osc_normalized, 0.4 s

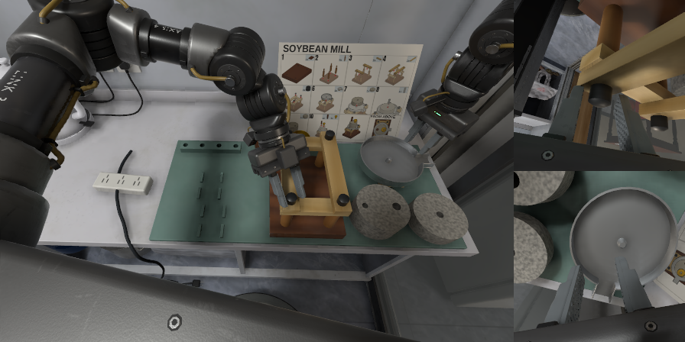R 593 -297 936, 0 0 -100, 76 66 0, 35. L 372 -7 943, -49 -42 -76, 65 -76 0, 35. Base. Head 12 55. Camera 121 15 1381, 56 12 -82, 21 -98 0

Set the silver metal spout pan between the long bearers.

[0.250, 0.329, -0.229, 0.004, 0.002, 0.442, 0.66, -0.038, 0.216, 0.214, 0.003, -0.002, 0.002, 0.37, 0.000, 0.000, 0.000, 0.000, 0.000]
